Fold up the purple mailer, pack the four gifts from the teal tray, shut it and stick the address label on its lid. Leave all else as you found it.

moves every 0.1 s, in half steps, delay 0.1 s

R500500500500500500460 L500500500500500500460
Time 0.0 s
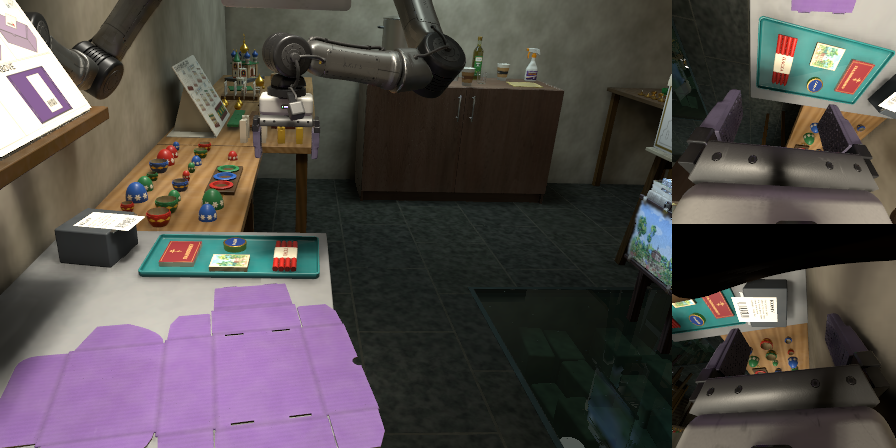C523 R372573494500600500400500494094e368552571 L483579504500600500400500494094e555539542

R531508494493500495460e497500506 L514496484494510499460
R583518485480498489460e496502513 L537490461488526498460
R615522484477498491500e514516514 L553486444481534497460
R620514490477496497500 L555486442479538497460
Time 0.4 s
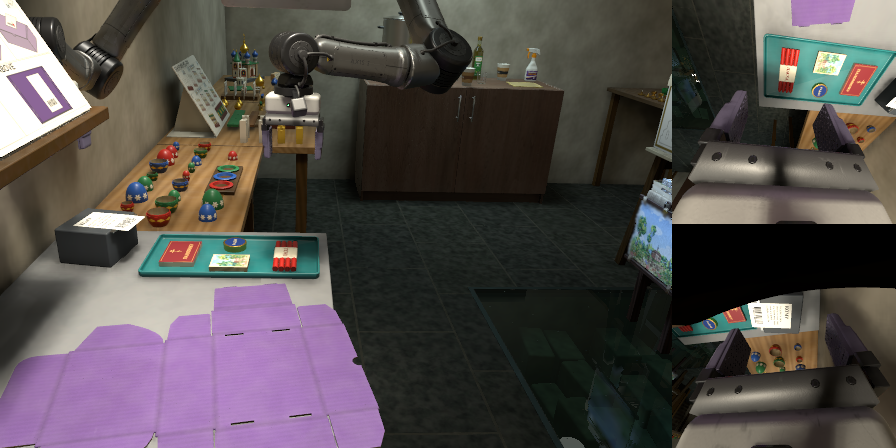C523 R383576492504600491400504493090e368552573 L488577499501600494400501506077e558537541

R616508492478496503460 L553484442479538495460
R614504494481496507464 L553484442479538495460
R610502493481494507500 L553486442479538497460
R608500491481494507500 L553484442479538497460
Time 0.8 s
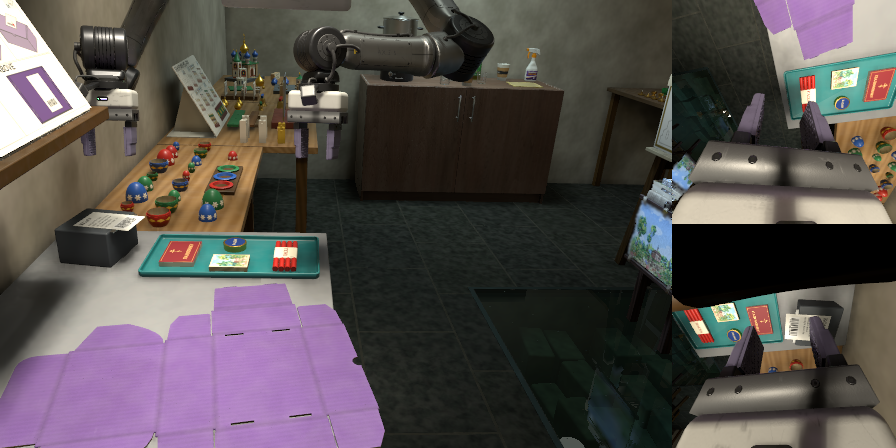C523 R408577490502597476401499490054e377558573 L499574486500598478406507534041e567530540

R602494482485494506500 L551484443481536497463
R598486466486494504500 L551484443479538495500
R590478449488494500500 L550484441479538495500
R585470440489494495500 L551484443479538497500
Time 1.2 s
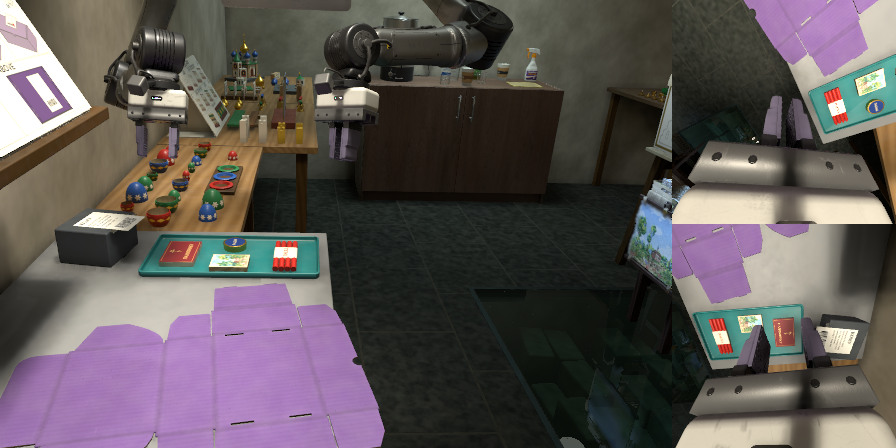C523 R430575484499594465401494485040e390560568 L511571473495593465420517557005e576524540

R581464430491494495500 L551484443479538497500
R579462427491494495500 L551484445479538497500e531470504
R579462427491492495500 L551484445479536495500
R579462427491492493500 L551484445479536495500
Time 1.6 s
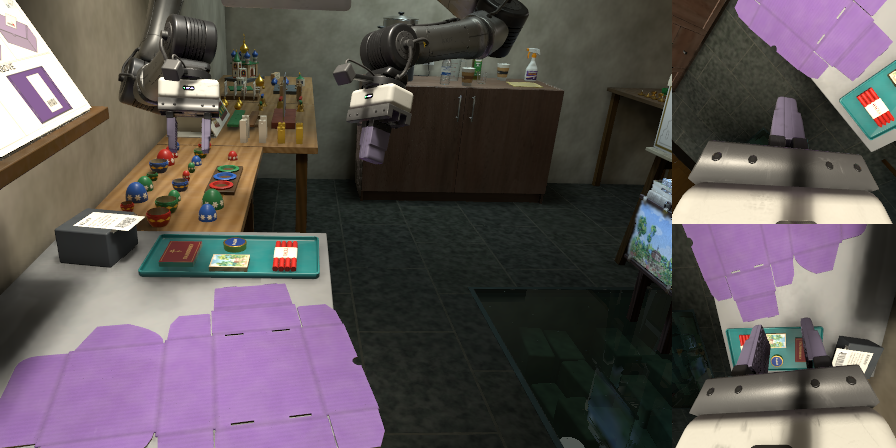C523 R448568469504591459402496481040e403557554 L522567461485587454439529574000e583518542

R577464429491492493500 L549484445481538497500
R577462427491492495500 L551484445481538497500
R579462427491494495500 L551484445479538497500
R579462427489494493500 L549484445479538497500
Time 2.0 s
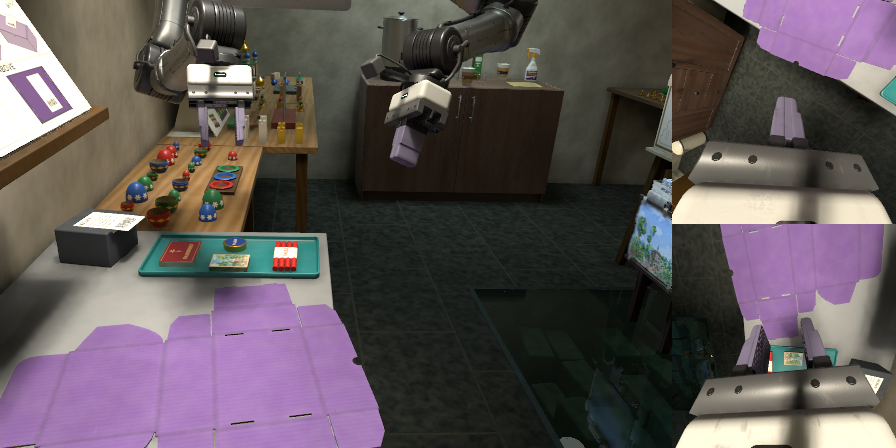C523 R465560453510588454403499476040e417548541 L532564449473581447462542583000e587513542

R557472448 L537488461483528496500
R525486476 L516494484
R502500498500498500500 L500500498
hold
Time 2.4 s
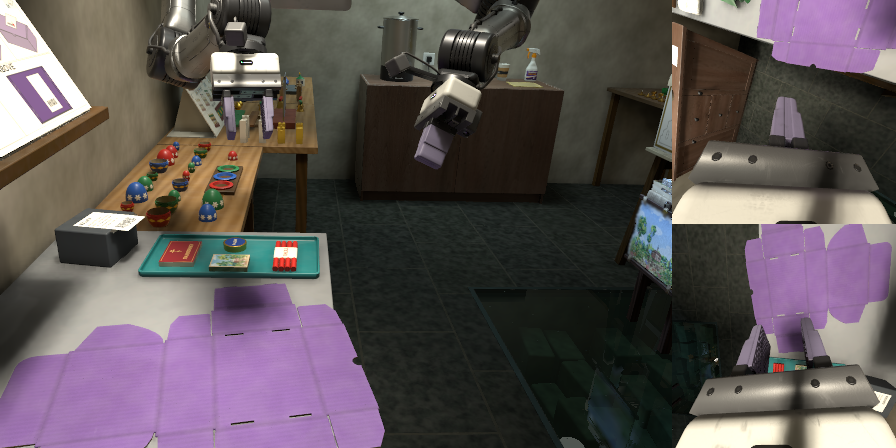C523 R475555444513586451404500474040e426539533 L539562442466576445476550583000e587512541

hold
B505500497
B517500489
B528500482
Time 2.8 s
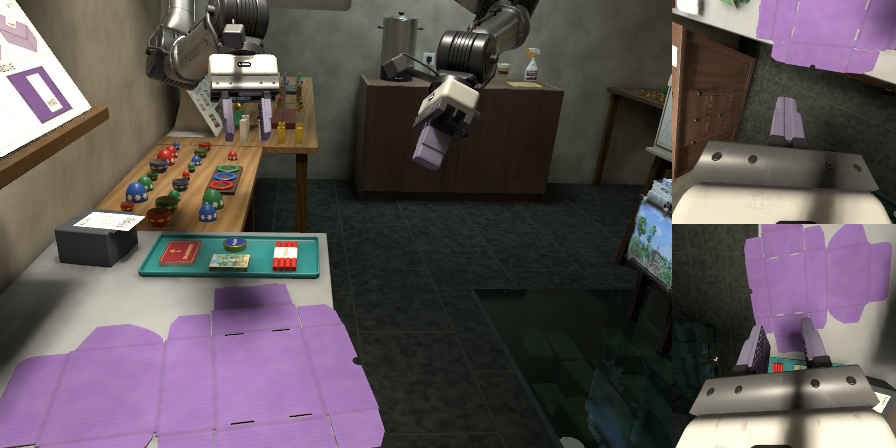C523 R474555444513586451404500474040e426539532 L538562441466576445477550583000e587512540

B530500481
B519500487
R501504504500500500500
hold
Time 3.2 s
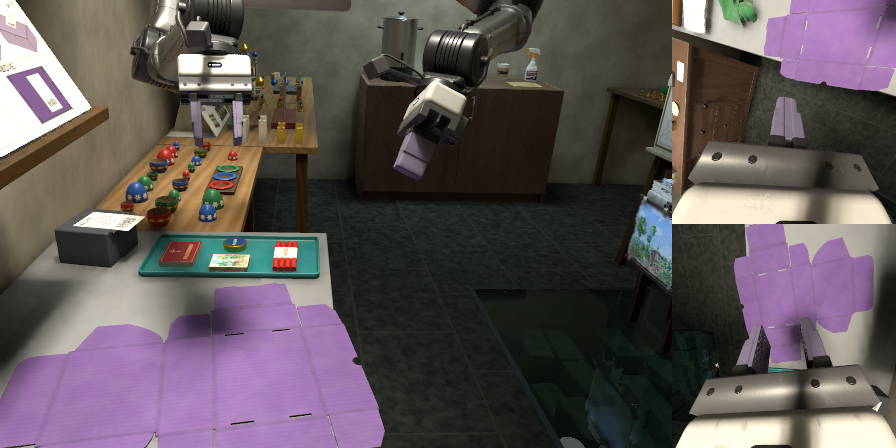C523 R466554432511586450402500478040e422539524 L530561426463576446481550584000e583512524

hold
hold
hold
R500500502
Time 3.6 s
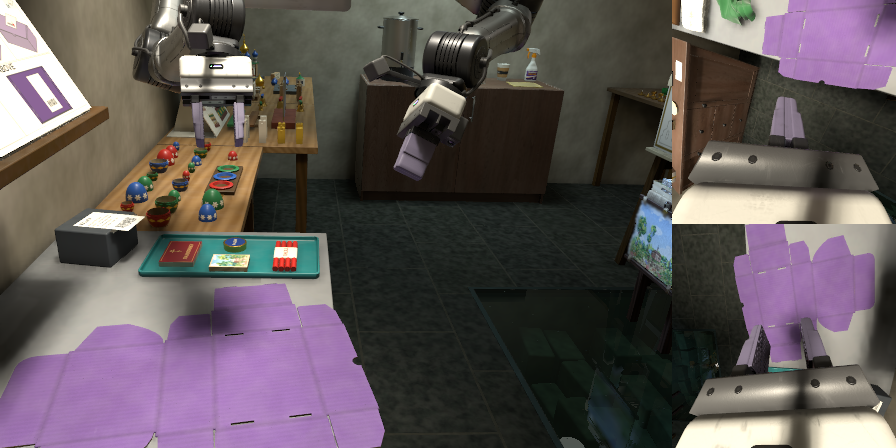C523 R466555433511586450402500478040e422540524 L530562428463576446480550584000e584512524

hold
hold
hold
hold
R500504500 L500506500
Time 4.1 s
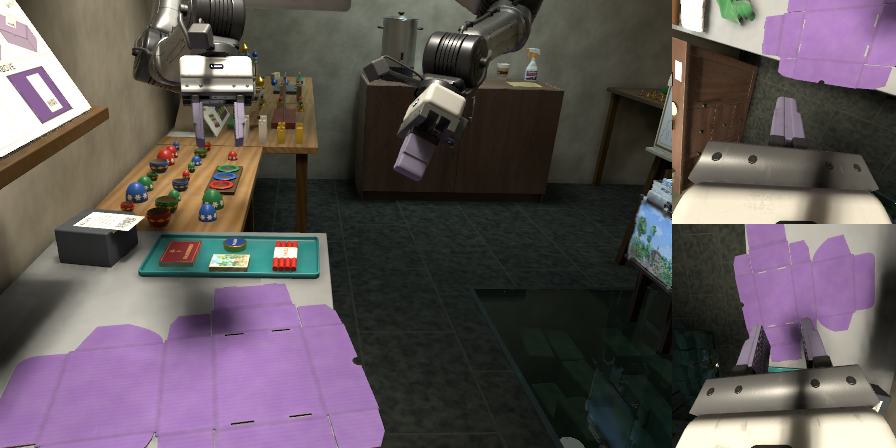C523 R467555434511586450402500478040e422540524 L530562428463576446480550584000e584512524

R500514500e500514500 L500514500e500514500
R500526500e500526500 L500524500e500526500
R500534502e500536500 L500532502e502534500
R500540500e500540500 L500540500e500540500
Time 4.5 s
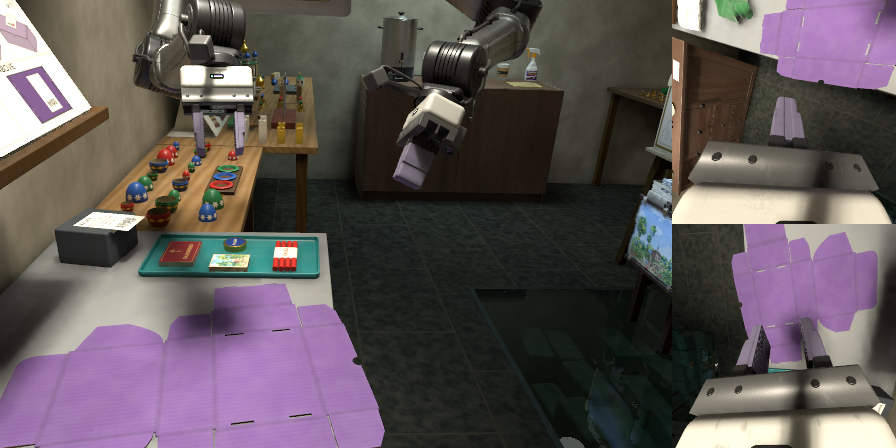C523 R466559434511586450402500478040e422542525 L530566428463576446481550584000e583515524

R500548500e500544502 L500550500e498546500
R500552500e500544502 L500552500e496546501
R500546500e500542502 L500544500e498542500
R500540500e500540500 L500540500e500540500
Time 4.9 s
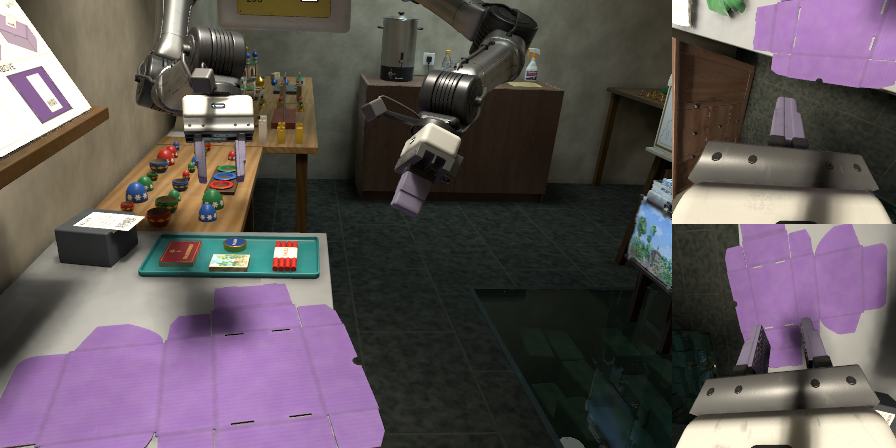C523 R467569434511586450402500478040e422551525 L530576428463576446481550584000e583524524

R500538500e500540500 L500540500e500540500
R500538500e500540500 L500538500e500540500
R500540500e500540500 L500540500e500540500
R500540500e500540500 L500540500e500540500
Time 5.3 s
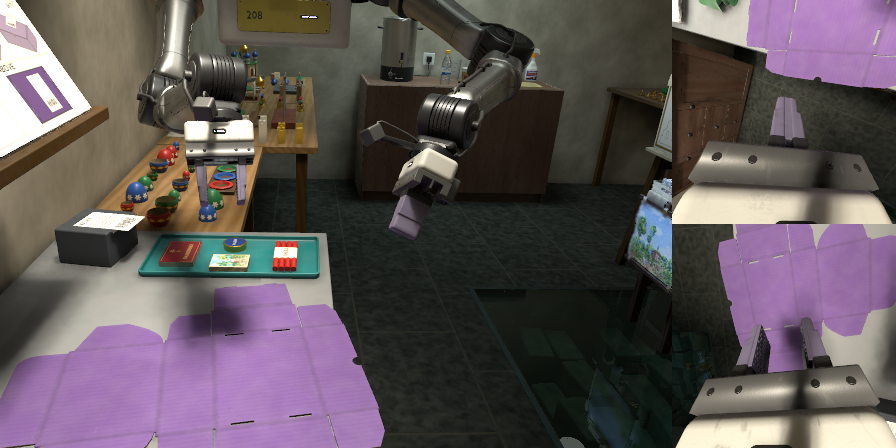C523 R467578434511586450402500478040e422560525 L530585428463576446481550584000e583533524

R500538500e500540500 L500538500e500538500
R500540500e500540500 L500540500e500540500
R500540500e500540500 L500540500e500540500
R500542500e498540500 L500540500e500540500
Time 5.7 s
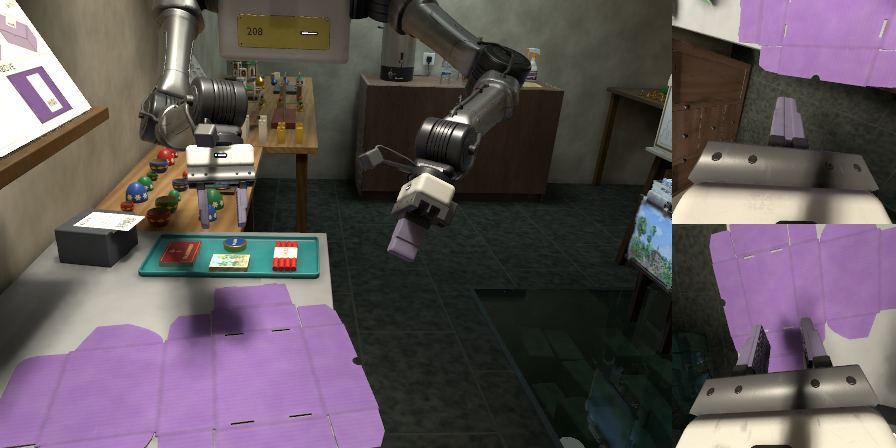C523 R467587433511586450402500478040e423569525 L530594428464576446481550584000e583541524

R500538500e500540500 L500538500e500540500
R500540500e500540500 L500540500e500540500
R500536500e500540500 L500538500e500538500
R498542500e500542500 L500540500e500540500
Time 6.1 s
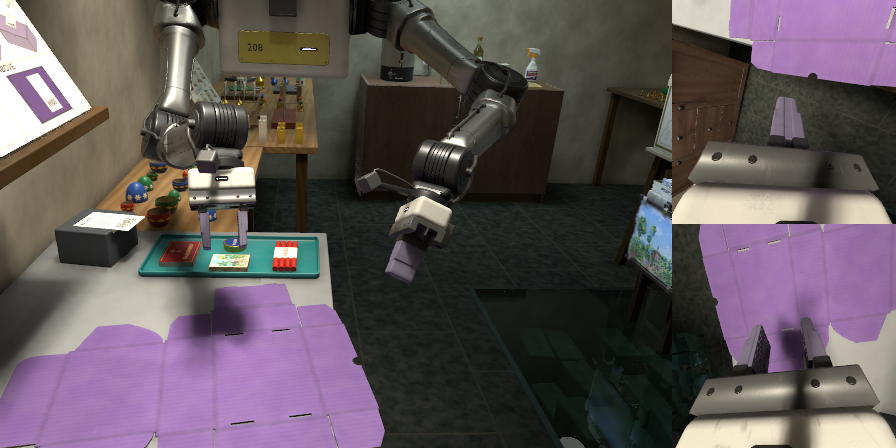C523 R467595434511586450402500478040e422578525 L530602428463576446481550584000e583550524

R500540500e500542500 L500540500e500540500
R500540500e500540500 L500540500e500540500
R500540500e500540500 L500540500e500540500
R500540500e500540500 L500540500e500540500
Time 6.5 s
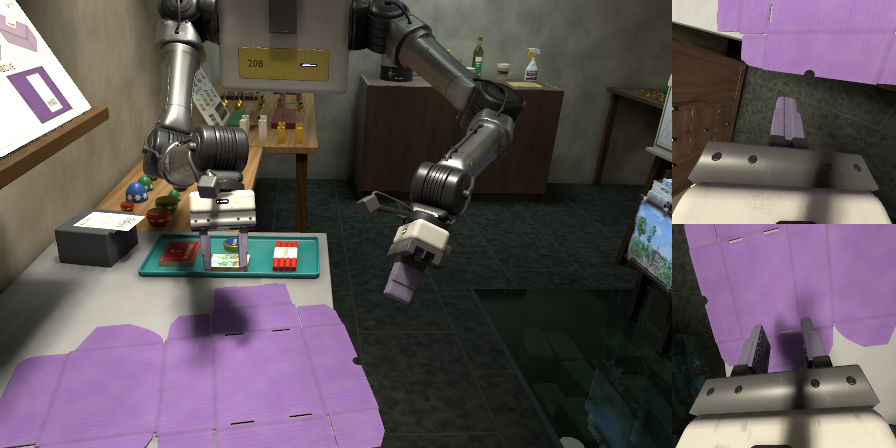C523 R466604434511586450402500478040e422587525 L530611428463576446480550584000e583559524

R500540500e500540500 L500540500e500540500
R500534500e500538498 L500534500e502538500
R500526500e499536496 L500526500e504534499
R500516500e500524498 L500516500e502522500
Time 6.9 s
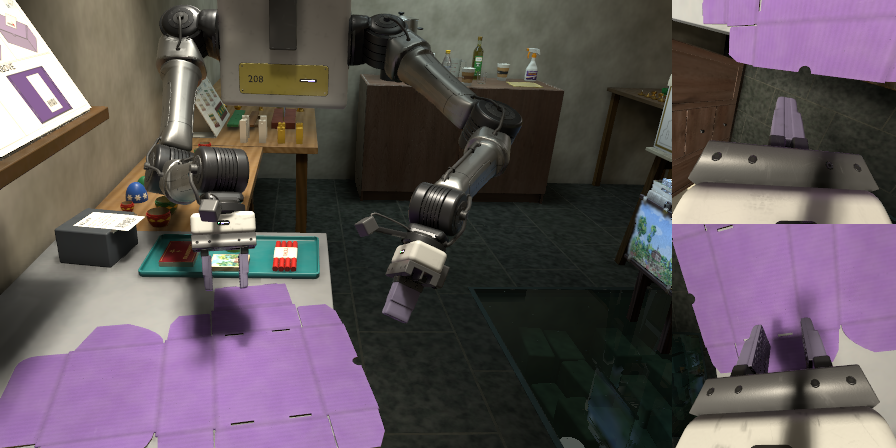C523 R466612434511586450402500478040e422595525 L530619428463576446480550584000e583568524

hold
hold
hold
hold
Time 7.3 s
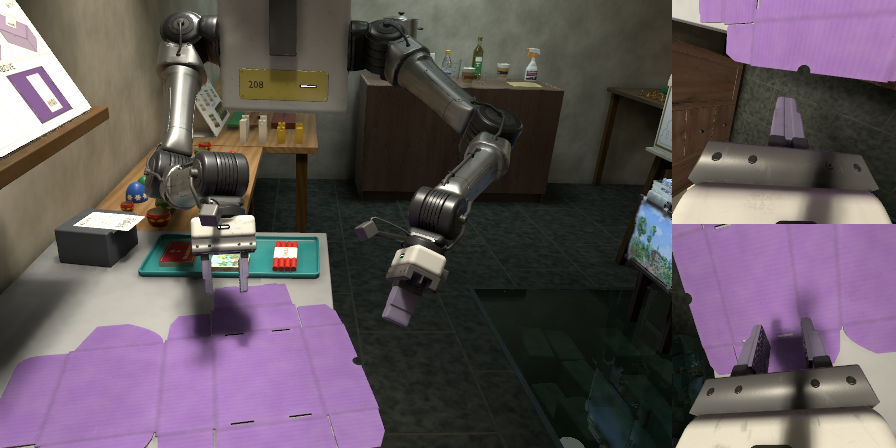C523 R466613433511586450402500478040e422598524 L530620428464576446480550584000e584570524

L500502500
hold
Re479492491
Re459482481
Re452474476
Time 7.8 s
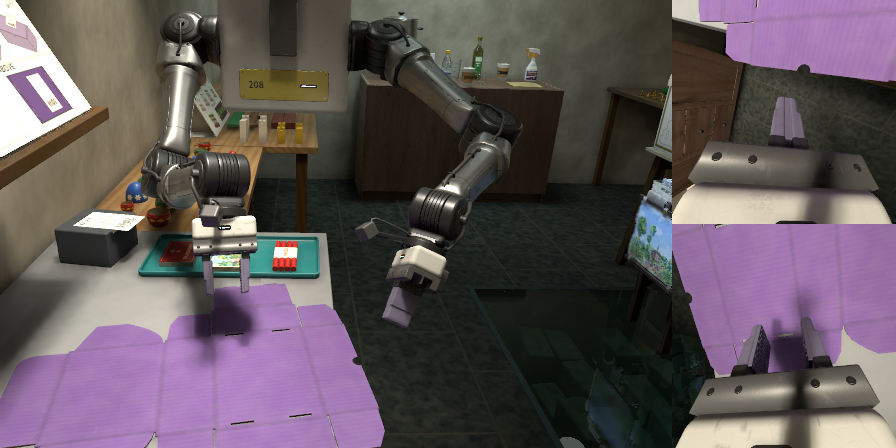C523 R467614434511586450402500478040e421598524 L530620428464576446481550584000e583570524

Re454472476
Re458468475
Re461466477
Re469468480
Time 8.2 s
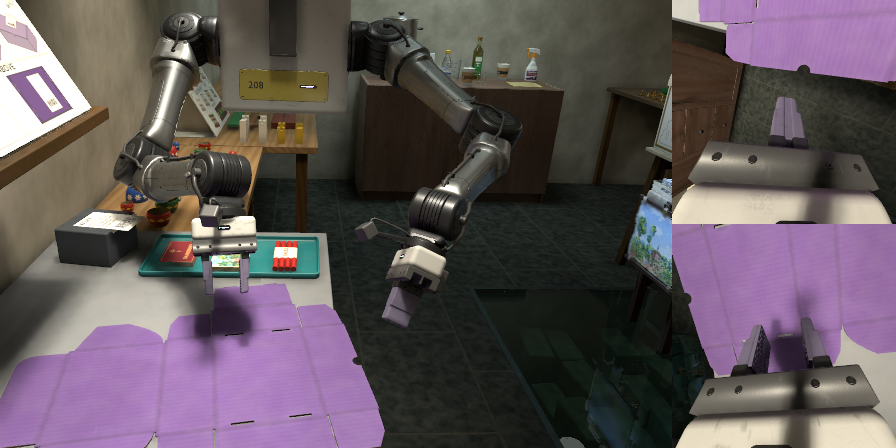C523 R467614434511586450402500478040e411592519 L530620428464576446481550584000e584570524

hold
hold
hold
R505534489 L493528493
